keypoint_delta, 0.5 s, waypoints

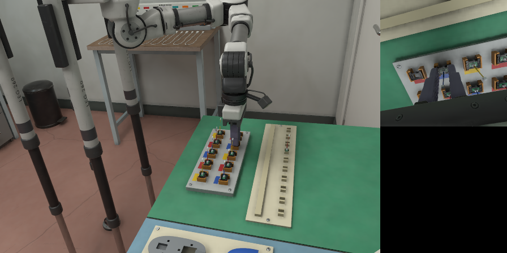R 89 506 792, 0 100 0, -29 0 -96, 18. Base. Camera 1346, -4 50 87, 100 8 0

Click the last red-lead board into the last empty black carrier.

R549448485501500501501500501 B500500500
